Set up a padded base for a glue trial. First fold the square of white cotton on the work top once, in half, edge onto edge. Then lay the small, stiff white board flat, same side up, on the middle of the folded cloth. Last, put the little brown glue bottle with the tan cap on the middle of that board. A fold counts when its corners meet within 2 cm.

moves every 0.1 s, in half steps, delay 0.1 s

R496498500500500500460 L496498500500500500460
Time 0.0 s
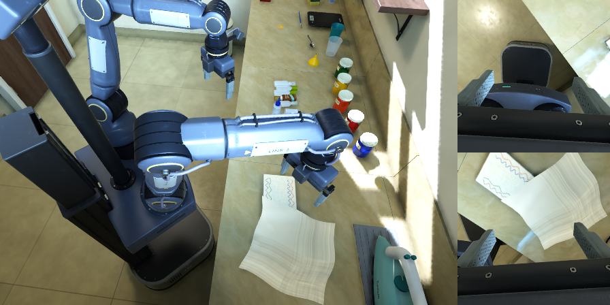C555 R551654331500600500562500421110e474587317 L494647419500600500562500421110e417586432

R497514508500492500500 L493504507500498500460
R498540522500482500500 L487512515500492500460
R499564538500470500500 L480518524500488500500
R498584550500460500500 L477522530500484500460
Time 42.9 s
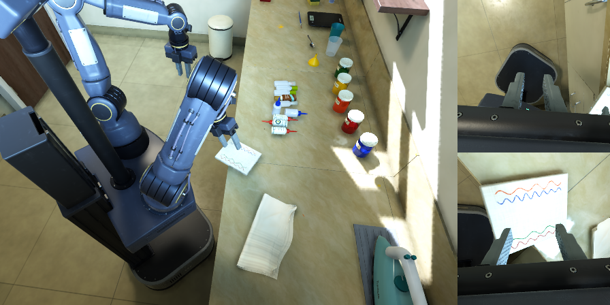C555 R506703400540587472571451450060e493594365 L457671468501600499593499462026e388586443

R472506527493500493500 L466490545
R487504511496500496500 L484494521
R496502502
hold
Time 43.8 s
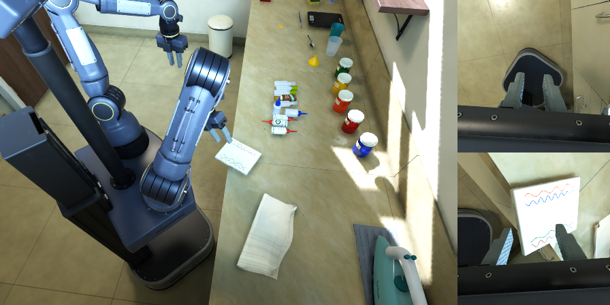C555 R500705407546583468568444453060e490598376 L450669478501600500593499462026e384586443

hold
hold
R500510496495498490500
R501522494486498479500
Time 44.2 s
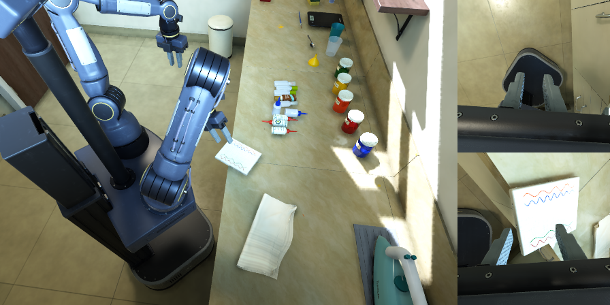C555 R501705406547582467567443453060e490598376 L450669478500600500593499462026e384586443

R499528494482498474500
R501528494484498473500
R511530485488498483500
R524528480
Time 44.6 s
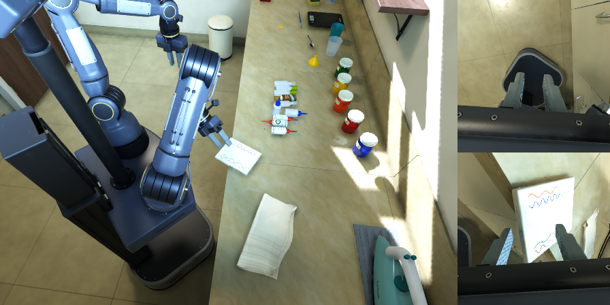C555 R501712405562567459556426462060e484605391 L450669478501600500593499462026e384586443

R528526477
R522520480
R517506484
R511490489
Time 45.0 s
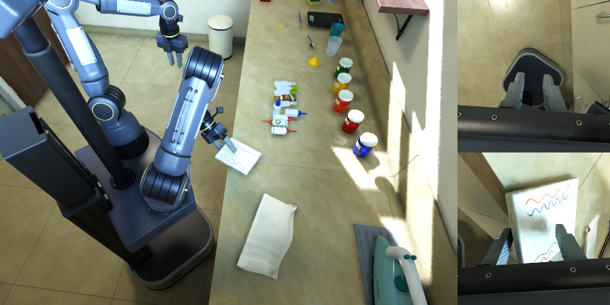C555 R507717401562566458555425463060e486608393 L450669478501600500593499462026e384586443

R506474495
R502460498
R504448496
R507442491
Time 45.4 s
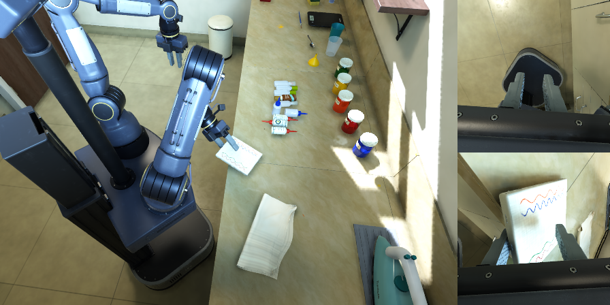C555 R508710400562567459555425463060e486605389 L450669478501600500593499462026e384586443

R513442489
R515444487
R515454487
R513466489
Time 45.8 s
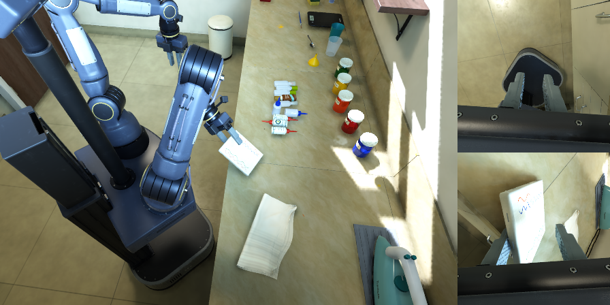C555 R511698398562567459556426463060e486597378 L450669478501600500593499462026e384586443

R509480491
hold
hold
hold
hold
